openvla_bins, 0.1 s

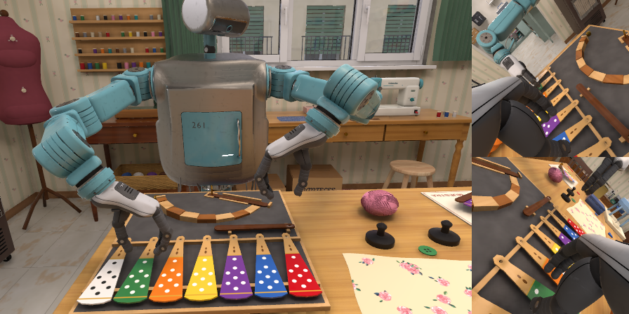R -178 170 563, 1 95 30, 100 -2 3, 41, tips 15 19 124, 21 75 125, 4 75 125. L 95 66 583, 1 95 31, 100 -2 2, 41, tips 15 -19 124, 21 -75 125, 4 -75 125. Base. Camera 385, -1 -95 -30

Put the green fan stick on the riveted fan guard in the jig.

128 133 129 128 128 128 112 128 128 128 128 128 128 128 128 128 128 128 128 128 128 128 111 128 128 128 128 128 128 128 128 128 128 128 128
